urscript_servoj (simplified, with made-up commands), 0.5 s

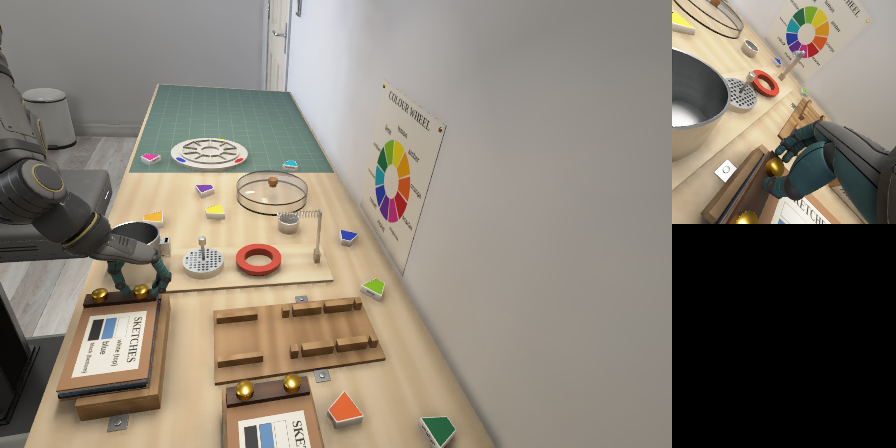R joints 77 20 11 106 42 46 -94, 318 -348 876, -1 1 -100, 100 -1 -1, 30, tips 12 18 105, 20 60 105, 5 61 105. Torso joints 467. Base. Camera 437 -879 1350, 29 79 -54, 95 -27 13
servoj([1.3357, 0.3574, 0.1961, 1.8546, 0.7390, 0.8046, -1.6408])
rq_move(159)
set_thumb([0.012, 0.018, 0.105])
set_index([0.020, 0.060, 0.105])
set_middle([0.005, 0.061, 0.105])
set_torso([0.467])
set_base([0.000, 0.000, 0.0000])

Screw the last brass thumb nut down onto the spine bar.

servoj([1.2345, 0.8481, 0.2971, 1.0961, 0.2144, 1.6961, -2.3939])
rq_move(177)
set_thumb([0.012, 0.024, 0.104])
set_index([0.020, 0.057, 0.105])
set_middle([0.006, 0.058, 0.105])
set_base([0.000, 0.000, -0.0001])
